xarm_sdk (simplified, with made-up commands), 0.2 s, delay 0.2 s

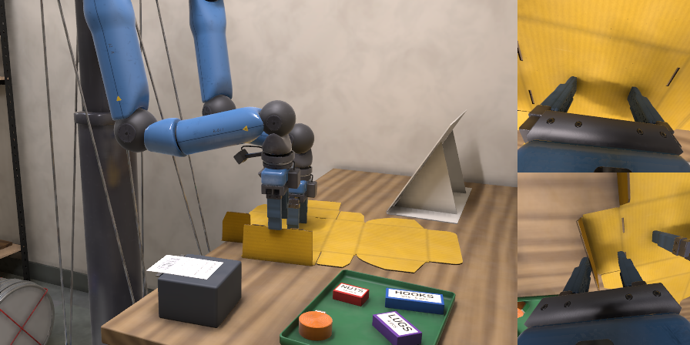R 441 -128 92, -1 11 -99, -14 98 11, 50. L 417 65 15, 1 0 -100, -14 99 0, 94. Base. Camera 850 -1166 454, -39 89 -23, 91 41 1
right.set_servo_cartesian([441.2, -128.4, 91.6, 173.5, 0.1, -172.1])
right.set_gripper_position(453)
left.set_servo_cartesian([417.5, 65.2, 14.8, -180.0, 0.6, -172.0])
left.set_gripper_position(847)
base.move(0.0, 0.0, 0.0)

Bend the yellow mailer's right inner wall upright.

right.set_servo_cartesian([438.5, -90.5, 63.0, 168.2, 0.1, -171.9])
right.set_gripper_position(454)
left.set_servo_cartesian([416.1, 65.3, -1.4, -180.1, 0.0, -171.9])
base.move(0.0, 0.1, 0.0)
